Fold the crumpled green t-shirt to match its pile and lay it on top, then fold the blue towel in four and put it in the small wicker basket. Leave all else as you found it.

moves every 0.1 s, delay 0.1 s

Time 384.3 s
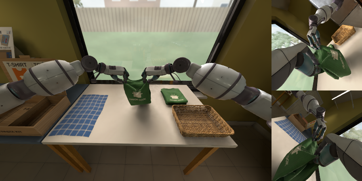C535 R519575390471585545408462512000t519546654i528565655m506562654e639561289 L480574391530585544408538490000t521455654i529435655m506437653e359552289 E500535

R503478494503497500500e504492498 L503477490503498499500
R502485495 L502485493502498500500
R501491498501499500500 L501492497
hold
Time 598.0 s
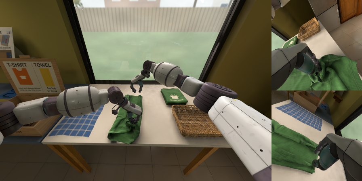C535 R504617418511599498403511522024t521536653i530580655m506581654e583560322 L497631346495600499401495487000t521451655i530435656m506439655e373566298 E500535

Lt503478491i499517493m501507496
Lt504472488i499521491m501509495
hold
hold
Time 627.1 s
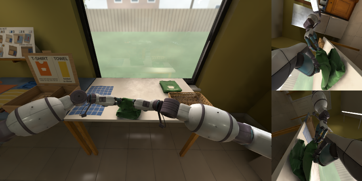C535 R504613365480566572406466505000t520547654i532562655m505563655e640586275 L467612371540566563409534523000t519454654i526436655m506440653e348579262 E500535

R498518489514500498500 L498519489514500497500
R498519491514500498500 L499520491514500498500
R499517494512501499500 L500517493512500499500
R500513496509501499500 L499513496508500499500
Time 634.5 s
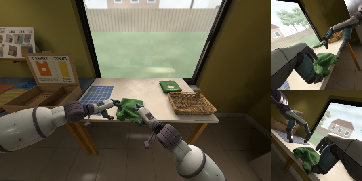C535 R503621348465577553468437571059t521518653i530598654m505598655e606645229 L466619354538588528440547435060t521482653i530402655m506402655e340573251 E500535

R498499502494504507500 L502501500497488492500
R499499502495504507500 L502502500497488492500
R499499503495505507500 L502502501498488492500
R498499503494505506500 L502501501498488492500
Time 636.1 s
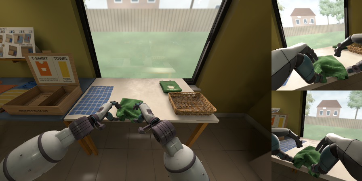C535 R500620352450576541502453588059t521518653i530598654m505598655e584653227 L469619356551576540499547412060t521482653i530402655m506402655e354608237 E500535

R500504501501500499500t500496500i500504500m500504499 L500503501500500501500t500504500i500496500m500496500
R500505501t500492500i500507500m500507499 L500504502500499501500t500507500i500492500m500492500
R500504501501501499500t500489500i500510500m500510500 L500504502500499501500t500510500i500490500m500490500
R500504501t500489500i500511500m500511500 L500504501501499501500t500511500i500489500m500489500
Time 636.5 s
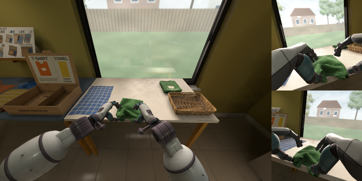C535 R500621352451576542501452588066t521515653i530601654m505602654e584653226 L469620356550577540499547412067t521485653i530398655m506398655e354609237 E500535

R500504501501500499500t500489500i500511500m500511500e503499501 L500504501t500512500i500489500m500489500
R500504502501500498500t500489500i500511500m500511500e503499501 L500504502500500501500t500512500i500489500m500489500
R500504502t500489500i500510500m500511500e500500499 L500504502500500502500t500511500i500490500m500490500
R500504502501501499500i500507500e498500498 L500504502
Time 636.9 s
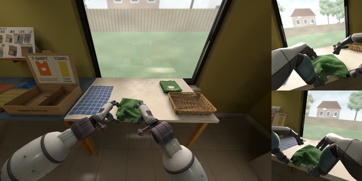C535 R500623353453577543501451587094t521501653i530615655m505615654e584653226 L469622357548577541499548412095t521499653i530384655m506385655e355610237 E500535

R500504501 L500505501500499501500
R500504501501501499500 L500504501501499501500
R500504501 L500504502
hold
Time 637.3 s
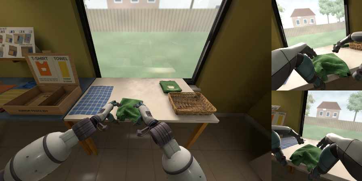C535 R500625353455577545501450587108t521494653i530622654m505622654e584654225 L469624358547578543499549413108t521506653i530378655m506378655e356612237 E500535

hold
hold
R500505500501500499500 L501505500500499501500
R500511501501501498500 L501510500501499502500
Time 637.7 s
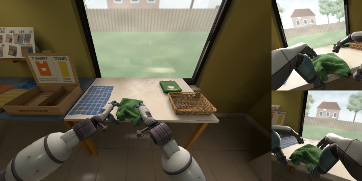C535 R500626353455577545501450586108t521494653i530622655m505622654e584654224 L469625358546578543499549413108t521506653i530378655m506378655e357613237 E500535

R500516501502501498500 L501516500502499502500
R499518501503501498500 L500518501502499502500
R499519501503502498500 L501518501502498503500e508511494
R499517501503502498500 L501516501502498503500
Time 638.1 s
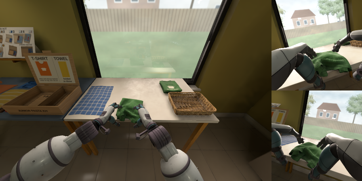C535 R500633354458577548501447585108t521494653i530622655m505622654e581655219 L469632358543578545499551414108t521506653i530378655m506378655e360617234 E500535

R499516501503501498500 L501515500502499502500
R500515501503501498500 L501515500502499501500
R500513500502501498500 L500513500503499501500
R500512500502501499500 L500511500503499502500
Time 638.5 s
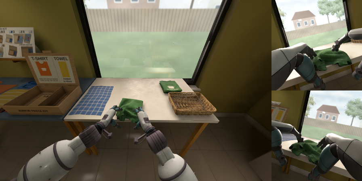C535 R500640355461576552501443582108t521494653i530622655m505622654e579656214 L469638359540578549499553415108t521506653i530378655m506378655e364622231 E500535

R499509500502501499500 L501508500
R499505500502501499500 L500505500501500501500
R500502500 L500503500
L500502500
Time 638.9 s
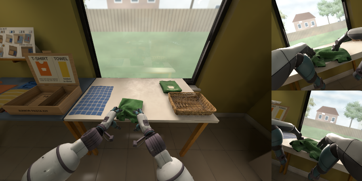C535 R499643355463575555501441581108t521494653i530622655m505623654e577656211 L469641359538577551499556417108t521506653i530378655m506378655e365624229 E500535

Lm500500499
hold
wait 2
R500502500 L500502500
R500504500 L500503500
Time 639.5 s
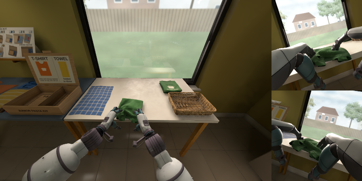C535 R500643355463575555501441581108t521494653i530622655m505623654e577656211 L469641359538577551499556417109t521506653i530378655m506377654e366624229 E500535

hold
Lm500501501
Rm501499500
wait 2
R500502500504500500500t501501500i500498500m500498500 L500502499504500500500t501499500m500502500
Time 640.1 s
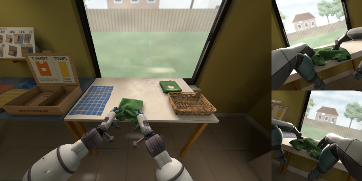C535 R500644355463575555501441581108t521494653i530622655m506623654e577656211 L469642359538577551499556417109t521507653i530378655m506377654e366625229 E500535

R500503499508500500500t501505500i500494500m500494500 L500504497508500499500t501496500i500504500m500505500
R500504498509500500500t500508500i500491500m500491500 L500505496510499499500t500492500i500508500m500509500
R500503498509500500500t500510500i500490500m500489500e493502485 L500504497510499500500t500490500i500510500m500511500
R500503499509500500500t500511500i500490500m500489500 L501504497510500500500t500490500i500510500m500512500
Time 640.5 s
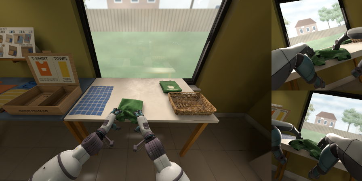C535 R500644355463568564501432573092t521501653i530613655m506614654e574657205 L469643358538569561499566425094t521499654i530385655m506383654e373632219 E500535

R500504499509500500500t500511500i500489500m500489500 L500504498510500500500t500490500i500510500m500512500
R500503499510500500500t500511500i500489500m500488500 L500504497510500500500t500490500i500510500m500512500
R500502498510500500500t500510500i500495500m500495500 L500504497510500500500t500490500i500510500m500512500
R500502498508500500500t500502500i500495500m500495500 L500503497509500499500t500501500i500500499m500501500
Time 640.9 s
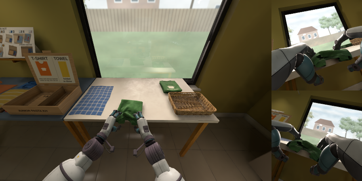C535 R500645354463558573500422562067t521514653i530601655m506603654e569657198 L469643357538559571499577436072t521487654i530396655m506393655e385641207 E500535

R500502499507501500500t500502500m500496500 L500503497508500499500t500493499i500505499m500504499
R500502499506501500500t500499500i500498500m500499500 L500503497507499500500t500501500i500502500m499500500
R499501499506500500500t500509499i500494499m500497499 L500502496506499500500t500497500i500506501m499500500
R500500498505500500500t500501500i500499500m500497500 L500501496505500500500t500498500i500503500m500502500
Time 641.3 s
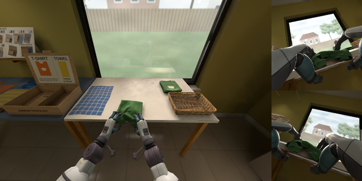C535 R500645354464551578501416555062t522517653i530598654m506601654e562658193 L469644356538552577499583445069t521485653i530399655m506393655e400649198 E500535

R501500498505500500500t500504500i500497500m500498500 L500500497505500500500t501487498i500509499m500506499
R500500499505500500500t500498500i500502500m499499500 L500500497506500499500t500499500i500502500m500503500
R500500499505500500500i500502500m499499500 L501500496506500499500t500501500m500505500
R500499498505500500500 L501500496506500500500m500505500
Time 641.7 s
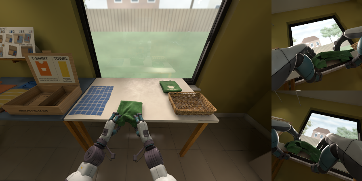C535 R500645353464545582500412548059t521519653i530597654m506599654e558657191 L469643355539545581500588452061t522480653i530402655m506397654e413653191 E500535

R500499498505500500500 L500500496505500500500m500505500e537507489
L500500498503500500500e525504493
Lm500503500e509501498
hold
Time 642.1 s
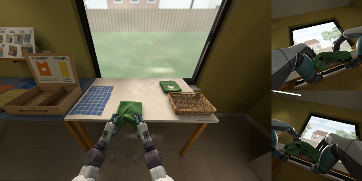C535 R500645353464541584500410544060t521518653i530598654m505598654e555657190 L469643354539541583499590456060t521482653i530402655m506401654e423655188 E500535

L499501500
hold
hold
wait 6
R500500500502500500500t500501500i500499500 L500500500502499500500i500501500m500502500
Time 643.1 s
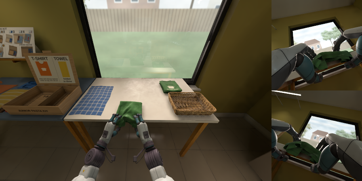C535 R500645353464541584500410544060t521518653i530598654m505598654e555657190 L469643354539541583499590456060t521482653i530402655m506401655e423655188 E500535

R500499499503500500500t500504500i500496500m500496500 L500499499503499500500t500496500i500505500m500505500
R500498499504500500500t500505500i500495500m500495500 L501499498503500500500t500495500i500506500m500505500e516502497
R500497499504500500500i500495500 L500498498504500500500i500506500m500505500e514502498
R499498499504500500500t500504500i500495500m500495500 L499499499504500499500t500496500i500506500m500505500e517502498
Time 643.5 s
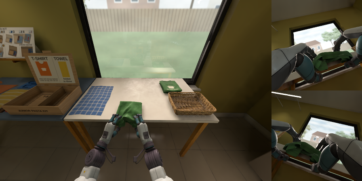C535 R500644353464538585500409541054t522521653i530595654m505595654e553657189 L469643354538538584499591459054t522479653i530405655m506405655e429656187 E500535

R500499499503500500500t500504500i500495500m500495500 L500498499503500499500t500497500i500506500m500506500e517502498
R500499499503500500500i500496500m500495500 L501498499503500500500t500497500i500507500m500506500
R500498499504500500500t500504500i500496500m500495500 L500498498504500500500t500496500i500507499m500506499
R500497499503500500500t500504500i500496500m500495500 L500497499503500500500t500496500i500507499m500506499
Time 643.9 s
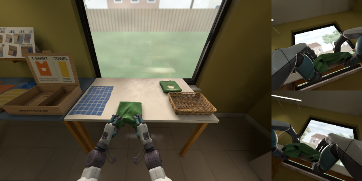C535 R500643352464533587500406535043t522525653i530589654m505589654e549657188 L469641353538533586500594465043t522475653i530413655m506411655e438656186 E500535

R500497499502500500500t500504500i500496500m500495500 L500497499502500500500t500496500i500506500m500506500
R500497499t500504500i500496500m500495500 L500497499t500496500m500505500
R500497499501500500500t500504500i500496500m500495500 L500497499501500500500t500496500i500504500m500505500
R500496499t500504500i500496500m500495500e503500501 L500496500t499496500i500506500m500506500
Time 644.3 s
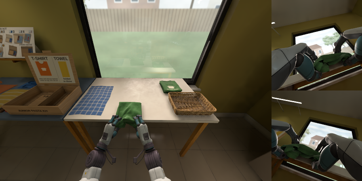C535 R500641352464530588500405533033t522530653i530584654m505583654e549657188 L469640352539530587500595468032t522471653i530420655m506417655e440657186 E500535

R500496500501500500500t499504500i500496500m500495500e503500501 L500496500t499495500i500506500m500505500
R500496500t499504500i500496500m500495500e501500501 L500496499t500495500i500506500m500506500
R500496500t500505500i500496500m500495500 L500497499501500500500t500495500i500506500m500506500
R500496499t500505500i500496500m500495500 L500497499t500495500i500506500m500506500
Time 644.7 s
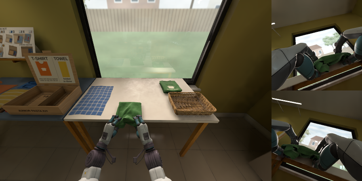C535 R500640352464529588500405532024t521534653i530580654m505578654e549657188 L469639352538530587500595468021t521466653i530426655m506422655e439656186 E500535

R500496499501500500500t500505500i500496500m500495500 L500497500t500495500i500507500m500506500
Rt500505500i500495500m500495500 L500498500t500495500i500507499m500506499
Rt500505500i500495500m500495500 Lt500495500i500507499m500507499
Rt500505500i500495500m500495500 Lt500494500i500507499m500506499
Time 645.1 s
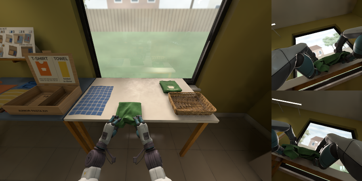C535 R500638352464529589500405531013t521540653i530575655m505572655e550657188 L469637352538529588500595469009t522460653i530433655m506429655e439656186 E500535

Rt500505500i500495500m500494500 Lt500494499m500506499
Rt500505500i500495500m500494500 Lt500492499m500507499
Rt500506500i500494500m500494500 Lt500497499i500503499m500507499
Rt500507499i500493499m501494499 L500500500t500490498i499508498m500504498
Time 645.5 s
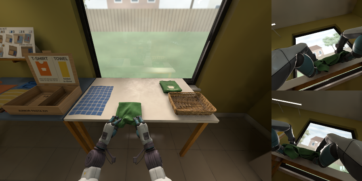C535 R500638352464528589500405531004t522543654i530570655m505566656e550657188 L469637352539529588500595469004t522459654i530436655m505433656e439657186 E500535

R500498499t500503499i500492499 L500499498t501480494i499514495m501507496
R500496497t500508498i500495498 L500497497t503470490i498519492m501510494
R500495495t501519494i499489495m500493496 L500496496t503469488i498521491m501511494
R500495495t502529490i499484493m500490495 L500495495
